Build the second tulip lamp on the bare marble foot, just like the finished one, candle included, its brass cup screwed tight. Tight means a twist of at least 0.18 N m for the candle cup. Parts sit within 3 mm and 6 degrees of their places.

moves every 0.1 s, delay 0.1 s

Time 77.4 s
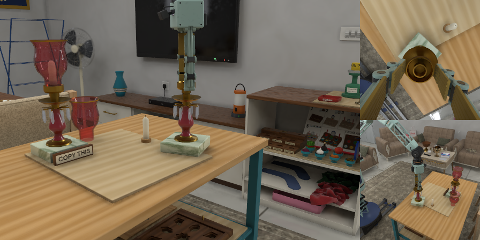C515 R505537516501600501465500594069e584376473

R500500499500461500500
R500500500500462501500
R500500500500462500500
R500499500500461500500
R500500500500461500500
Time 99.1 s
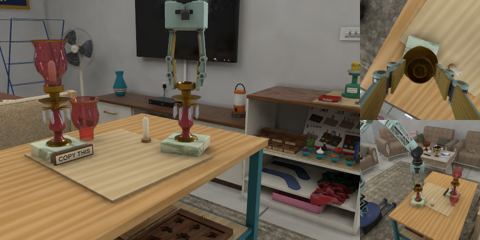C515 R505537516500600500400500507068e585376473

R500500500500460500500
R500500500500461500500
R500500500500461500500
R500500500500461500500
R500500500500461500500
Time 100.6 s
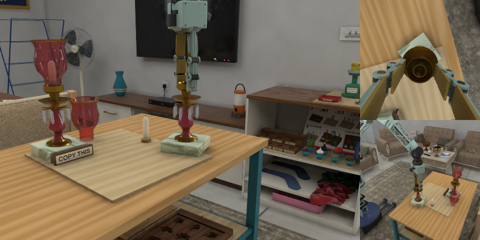C515 R505537516500600499542499409068e585377474

R500500500500501500480
hold
hold
hold
hold
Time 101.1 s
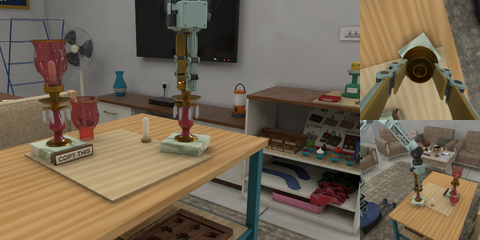C515 R504537516500600499541499409059e584377474

hold
hold
hold
R501500500500517500500
R500500500500534500500
R500500500500539500500
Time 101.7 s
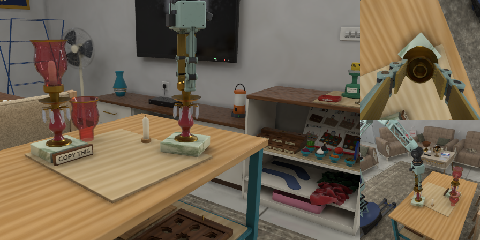C515 R504537516500600499516499401058e585377474

R500500500500539500500
R500500500500539500500
R500500500500539500500
R500500500500539500500
R500500500500539500500
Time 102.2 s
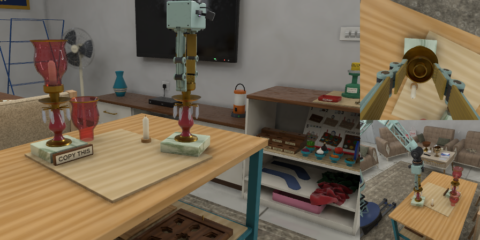C515 R504537516500600500443500418058e585377474

R500500500500539500500
R500500500500538500500
R500500500500539500500
R500500500500539500500
R500500500500539500500
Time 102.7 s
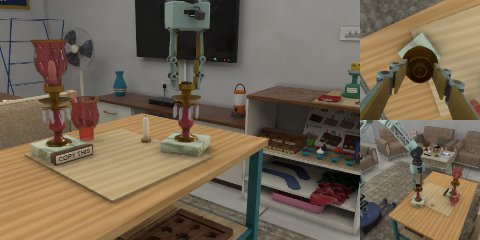C515 R505537516500600500404500472058e585376474

R500500500500539500500
R500500500500539500500
R500500500500539500500
R500500500500538500500
R500500500500538500500
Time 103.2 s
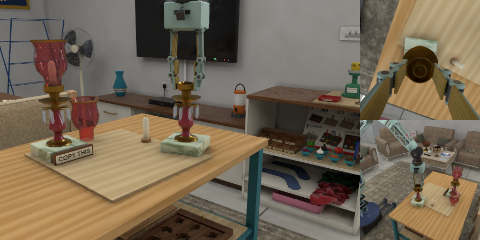C515 R505537516500600500411500546058e585376474

R500500500500538500500
R500500500500536500500
R500500500500531500500
R500500500500527500500
R500500500500523500500
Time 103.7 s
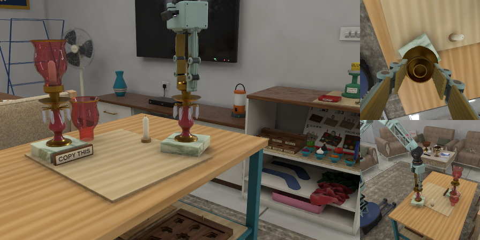C515 R505537516500600501462500592058e584377473

R500500500500518500500
R500500500500512500500
hold
hold
R500500500500502500527
hold
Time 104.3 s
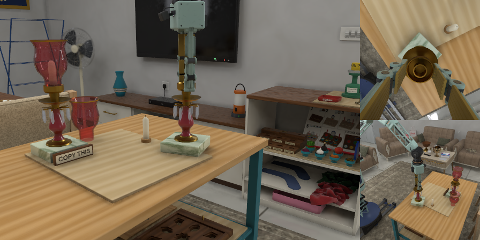C515 R505537516500600501477500597058e584377473

hold
hold
hold
hold
hold
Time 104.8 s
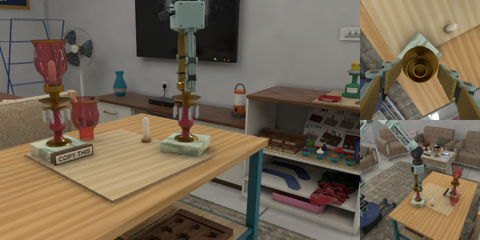C515 R505537516500600501479500598086e584377473

hold
R500491500
R500481500
R500473500499500501500
R499472502499500502500
R496473505498499504500
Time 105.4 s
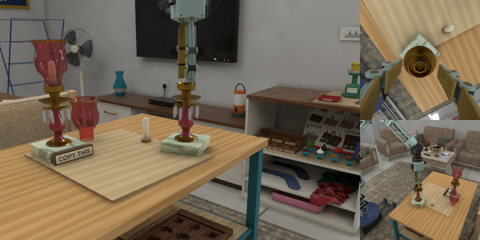C515 R504527516498600500479499598086e589371472

R494476507497498506494
R489486514497498507500
R485494519497498508485
R480500525496497510500
R477500529495496512493
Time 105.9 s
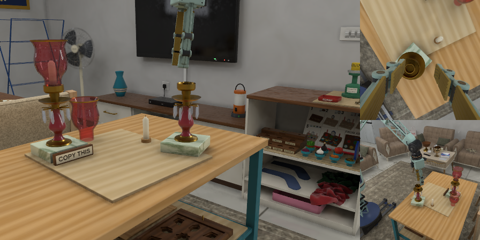C515 R497520524485599495474501597071e593370478

R478502528495496513500
R480507525496497512492
R483516520496498513500
R487527516496497514492
R489538513495496515500
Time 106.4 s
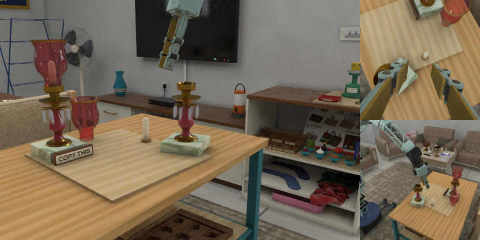C515 R487527537466593485467503594047e593380492

R492545510494496516500
R495547506494496517500
R497546504494497518500
R497547503494497518500
R495548502495496517500
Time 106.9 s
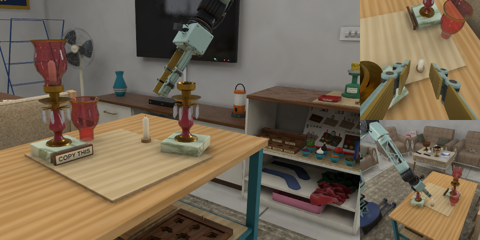C515 R484549540446580473459503591047e592395506

R494544500495497515500
R492538498496498512500
R491530497497499509500
R490522495
R493513495499500503500
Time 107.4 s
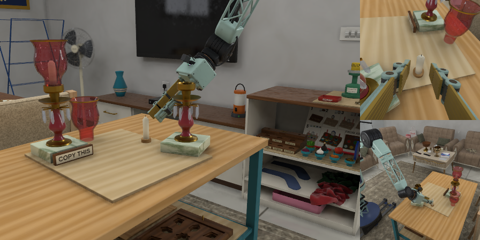C515 R479570539433565465454501589047e588421520

R497505498
hold
hold
R499502499
R494506496
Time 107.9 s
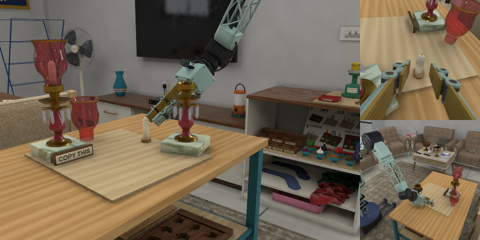C515 R479572538432564465454500589047e587423520

R488511494
R486514492
R487513493
R489509495501501500500
R493507495
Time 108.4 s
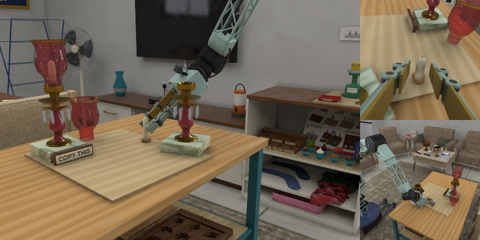C515 R472578535432564465454500589047e582429518

R497504497
R499501500
R500500500500500500500
R500500500500500500467
hold
hold
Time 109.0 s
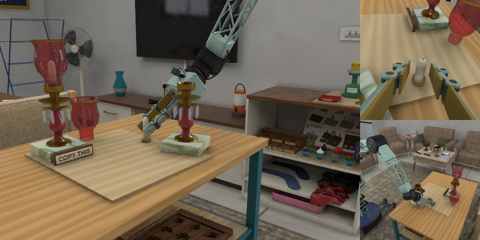C515 R471579534432564465454500589043e581430517

hold
hold
hold
hold
R500500500500500500493
R500500500500500500504
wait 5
R500492500
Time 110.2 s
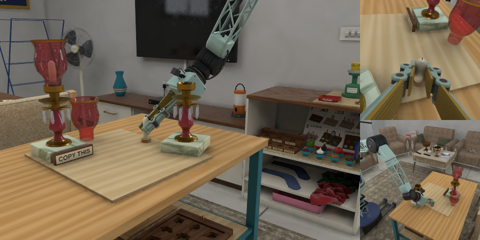C515 R471579534432564465454500589020e582430517

R501483500
R503475499
R504470498
R508463495
R512457493
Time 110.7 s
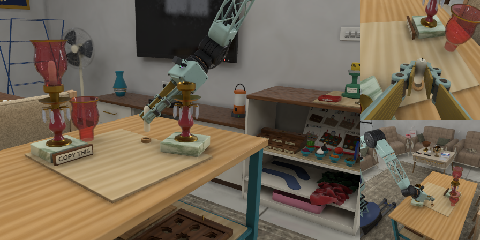C515 R472567534431564466455499589020e584421515

R515454492499501499500
R517454491499503499500
R519454489499506499500
R520454488499510499500
R522456487499511499500
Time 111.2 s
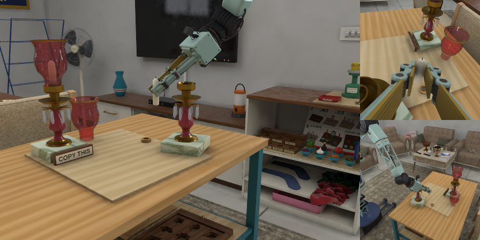C515 R483539528427564475466499594020e595389505

R524458487500511499500
R526462486500511499500
R527467484499510499500
R526476485499508499500
R525484486499507499500
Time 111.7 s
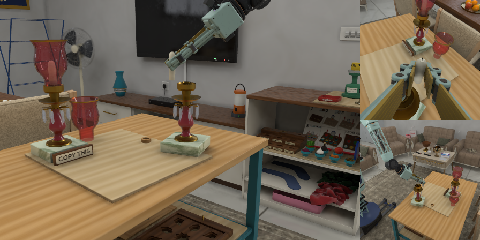C515 R497520521424564491487499599020e608364490

R522491488500505499500
R518498489500504499500
R511507493
R505511496
R502508499
